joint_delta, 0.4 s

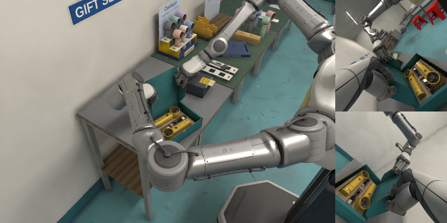R joints 107 49 -123 108 -29 -9 117, 618 19 192, 38 15 -91, 24 94 25, 0, tips 16 34 134, 23 48 133, 6 50 135, -12 53 132. L joints 69 66 -60 92 134 -59 -82, 668 203 192, 24 -31 -92, 26 93 -25, 0, tips 17 -42 133, 24 -59 134, 7 -58 133, -12 -58 132. Torso joints 693. Base. Camera 151 820 963, 39 -58 -71, -83 -56 0

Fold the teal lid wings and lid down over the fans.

R561418377615524215412500t502514496i499494497m500497498r501499500 L393577542639491655367500t500490497i499506498m500500500r500501500 B500500500
